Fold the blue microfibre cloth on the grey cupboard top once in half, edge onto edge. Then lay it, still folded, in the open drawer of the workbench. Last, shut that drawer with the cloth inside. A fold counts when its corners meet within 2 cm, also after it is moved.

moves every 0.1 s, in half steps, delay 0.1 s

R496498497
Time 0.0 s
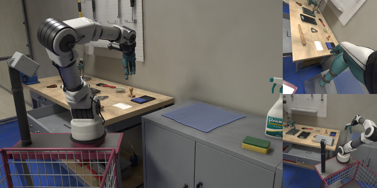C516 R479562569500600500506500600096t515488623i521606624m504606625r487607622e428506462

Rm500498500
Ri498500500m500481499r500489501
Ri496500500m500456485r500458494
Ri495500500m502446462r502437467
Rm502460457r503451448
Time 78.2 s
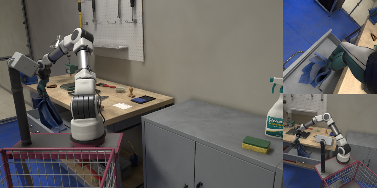C516 R332613648526594478428534560000t519542624i519558627m504551624r488548621e416516602

hold
hold
hold
hold
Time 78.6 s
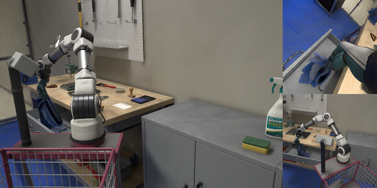C516 R332613648526594478428534560000t519542624i519558627m504551624r488548621e416516602

hold
hold
hold
hold
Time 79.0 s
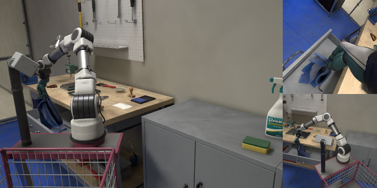C516 R332613648526594478428534560000t519542624i519558627m504551624r488548621e416516602

hold
hold
R491506513499498498500
R479518529498494496500
R468528543498490496500
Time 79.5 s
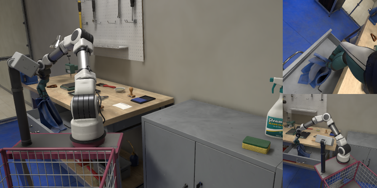C516 R331614650527594478428535559000t519542624i519558627m504551624r488548621e415517602

R465530547498490496500
R465536549498490496500
R464538548497490495500
R466540544497490495500
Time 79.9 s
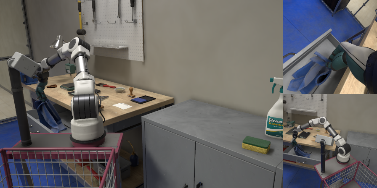C516 R324622661531592478424538553000t519542624i519558627m504551624r488548621e408529611

R468544543498490496500
R471546540498492496500
R472546537498492496500
R472546537498492496500
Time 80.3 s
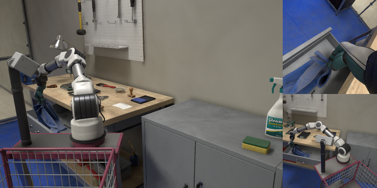C516 R318632670536591478423542547000t519542624i518558627m504551624r488548621e398544618

R473546536499492494500
R475544531500492496500
R480538526498494496500
R486534521499496498500
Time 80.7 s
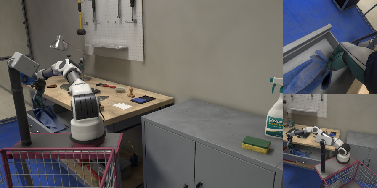C516 R313641677540589479421545542000t519542624i518558627m504551624r488548621e388560620

R488536517499496498500
R489532514501496497500
R491530513501496497500
R494518505
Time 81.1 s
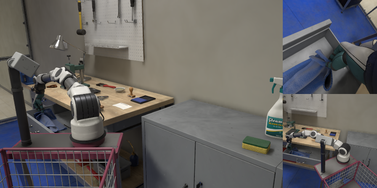C516 R310649682542588479421547539000t519542624i518558627m504551624r488548621e380573620

hold
hold
hold
hold
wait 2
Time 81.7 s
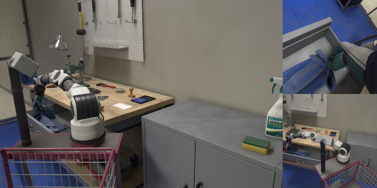C516 R309651682542588479421547539000t519542624i518558627m504551624r488548621e378577619

R500504500505506509500
R501514502512512519500
R504516503514514522500e566456525
R502516499512516523500
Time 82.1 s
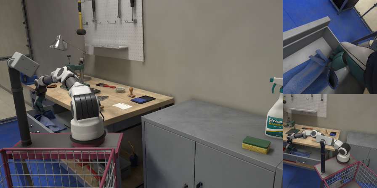C516 R309653683536591481420541544000t519542624i518558627m504551624r488548621e383572621

R500518500512516523500
R502518499514516522500
hold
R502500499503502505500
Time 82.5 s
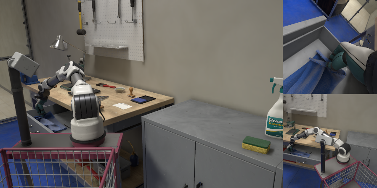C516 R308658683518598487421522557000t519542624i519559627m504551624r488548621e393565624

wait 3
R501496497
Rt500522489i501480492m501496497r500502500
R501494497t498508496i502491496m500504500r499509501
Rt497489500i502506499m500514501r500516501
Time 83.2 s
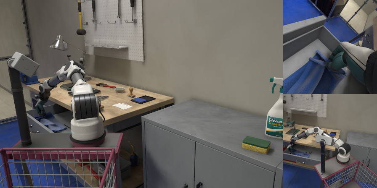C516 R309658683517598488420521557000t519543624i519559627m504552624r488548621e394564624

R500494500t496481501i502511499m500515501r500518500
Rt496480501i501511499m500516501
Rt498488501m500507501r500508499
Rt499497500i500502500m500503500
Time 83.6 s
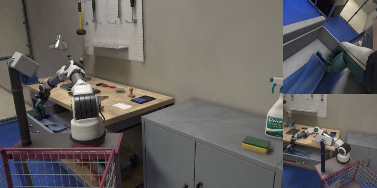C516 R309658684517598488420521557026t516526624i521568625m504567625r487567622e394564624

R501496497r500502500
hold
hold
R501488497
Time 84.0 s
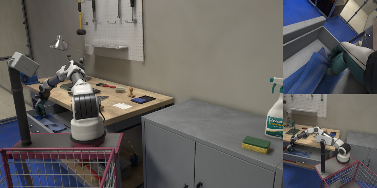C516 R309657684517598488420521557032t515523624i521570625m504570625r487571621e394563624

R501470497
R503450492500504500500
R509442478499508498500
R516440461499512498500
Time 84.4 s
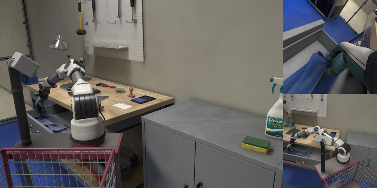C516 R309653683517598488421521558032t515523624i521570625m504570625r487571621e395560623

R523448443498518496500
R525458438496520497500
R522468446496516497500
R517478462498512496500e508460480
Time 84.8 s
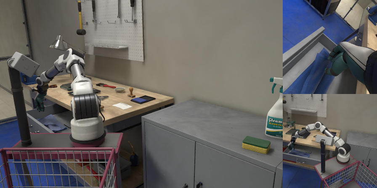C516 R313642673517597484429523566032t515523624i521570625m504570625r487571621e397543616

R506488481499506498500e505484493
R502496495
hold
hold
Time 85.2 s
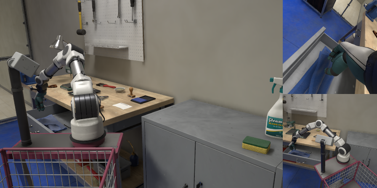C516 R315640668517597483433524570032t515523624i521570625m504570625r487571621e398537614

R514498484501498502500
R531502468502496504500
R552504451505492504500
R565510438505490504500
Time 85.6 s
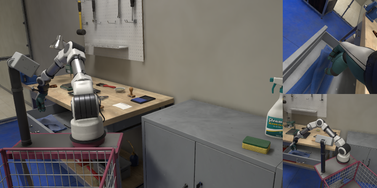C516 R319640664516597484431522569032t515523624i521570625m504570625r487571621e400534612

R576510425505488504500
R583512420505488504500
R583512422505488506500
R584514419504488507500
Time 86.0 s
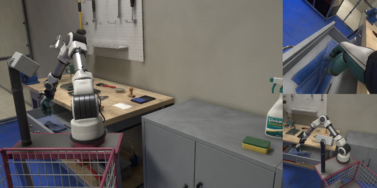C516 R335643648513599489424517563032t515523624i521570625m504570625r487571621e406521604

R577514422503488505500
R570512431503490505500
R556506442504492503500
R541504461503494501500
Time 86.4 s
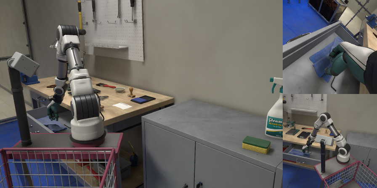C516 R351646633509599493419511557032t515523624i521570625m504570625r487571621e400509589

R523502479
hold
R499498498500500500500
hold
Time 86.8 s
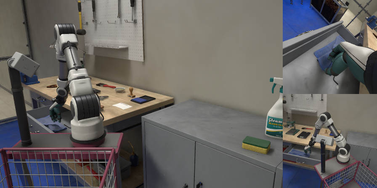C516 R355647630509599494417510556032t515523624i521570625m504570625r487571621e398507585

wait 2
Rt500497501i499505501m500496498r500499500
Rt500486502i498517502m500484487r501489495
Rt500474501i496526501m501475469r502472475
Rt500470498i495526497m502479461r502473459
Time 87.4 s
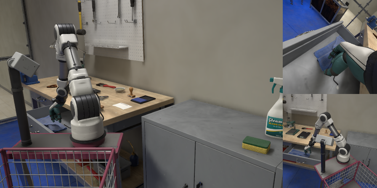C516 R355647630509599494417510555041t514515626i520582628m504558616r488563618e398507585

Rt500478497i496518496m501491470r502485456
Rt501489497m501499482r501496475
Rm501500491r500500487
hold
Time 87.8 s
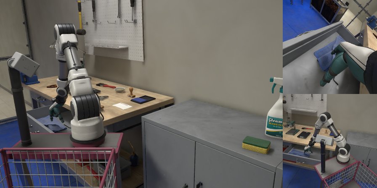C516 R355647630509599494417510555070t515488623i515604624m506544577r490540571e398507585

R501498497t500505501i500494501m500500498
R501502497500498500500t500517501i500488501
R500508500501496502500i500488500
R501510502t500513500i500492499
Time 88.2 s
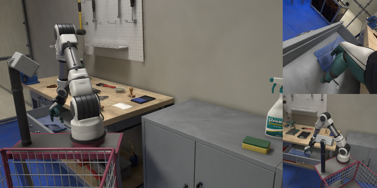C516 R355648630509599494417510555055t516499624i515594626m506544574r490540567e398507586

R500508500501498502500t499514500i500490499
R500508500501496502500t500515500i500487500
R500508500502496504500t500512500i500487500
R501510502502496504500t500501500i500497500r500500499
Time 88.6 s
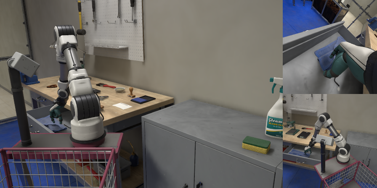C516 R355650630507600495415509553030t515517624i515580625m506544574r490540567e397509587

R500510500503496501500t501510499i501490499m500500498r500500498
R500508500503496501500t500501500i500496500m500499500r501500500e487510505
R500508500501496502500t500499500i500499500m500500501e488510506
R501508502t500508499i500491499m500500499r500500499e491510509
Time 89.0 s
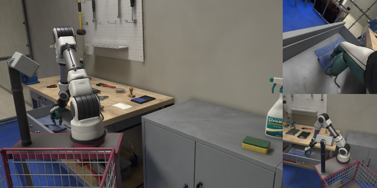C516 R355652631506600497414507550020t515522624i515572625m506543574r490540566e395511589

R500510500501498502500t500499500i500501500m500501500r499500500e495510512
R500510500502496504500t500508499i500492499m500500499r500500499e497510511
R502508499502496504500t500496501i500504501m500500501r500500501e497510511
R500508500501496502500
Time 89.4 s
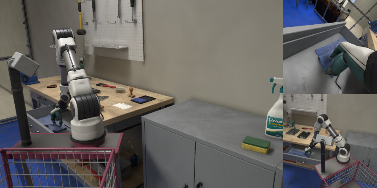C516 R355655631504600497413505548015t515526624i515568625m506544573r490540565e393513591

R500510500
R500512500503498501500
R502514499
R499516498500500500500
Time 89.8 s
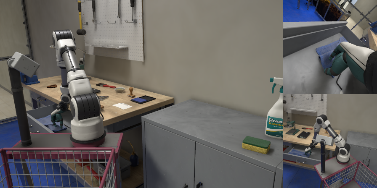C516 R355658632503600499412503547021t515522625i516572626m506544574r490540566e392515593

R499516498
R499516498
R499514498
hold
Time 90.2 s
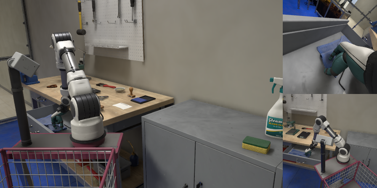C516 R355662632503600498412504547021t515521625i516572626m506544574r490540566e390518595

R502500499
R502498499i499500500
hold
hold
hold
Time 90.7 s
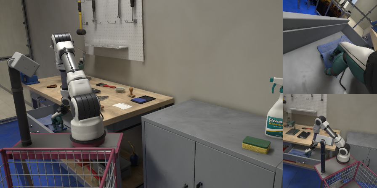C516 R355662632503600498412504547022t515521625i515572626m506544574r490540566e389519595

R501500497505500509500i500501500
R501502497508500516500
R503504496510500520500
R503504496510500520500
R503504496506500512500
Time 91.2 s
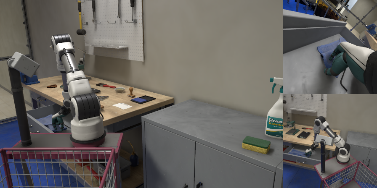C516 R355663632494600503412493547022t515521625i515572625m506544574r490540566e389521597

R499500498
hold
hold
Rt500506500i500495500
hold
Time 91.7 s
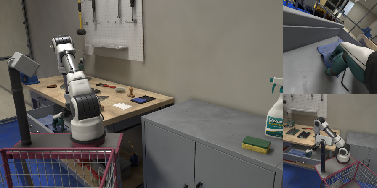C516 R355664632488599506412487546022t515521625i515573625m506544574r490540566e389523599

Rt500506500i500494500
Rt500505500i500494500
Rt499505500i500494500
Rt500505500i501493500
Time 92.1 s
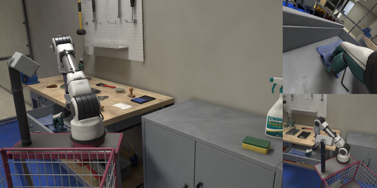C516 R355664632488599506412487546011t515529625i515567626m506544574r490540566e389523599

Rt500505500i501492500
Rt500506499i501492499
Rt500506500i501491499
Rt500505500i501491499
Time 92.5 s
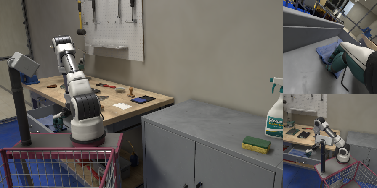C516 R355663632488599506412487546002t515535624i516561626m506544574r490540566e389523599

Rt500505500
Rt499506499i500497499
Rt499508499
Rt500508499
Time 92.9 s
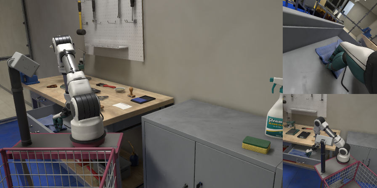C516 R355663632488599506412487546000t515538625i515559627m506544574r490540566e389523599

hold
Rt501512496i502486496m500500499r500500499
Rt502522490i504475490m500500497r500500497
R500500500t503530485i506467484
Rm500500497r500500497
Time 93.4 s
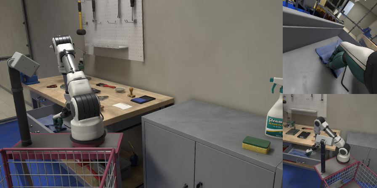C516 R355663632488599506412487546000t516542625i517559627m506544573r490540565e389523599

Rt502528486m500500497r500500497
Rm500500497
R499498498m500500497r500500497
Rm500500497
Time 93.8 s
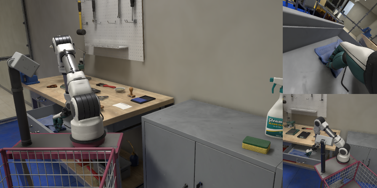C516 R355663632488599506412487546000t515542625i517558626m506544569r490540561e389523599

Rm500500497r500501497
R502498499m500500497
Rm500500497r500501498
Rm500501498r500501498
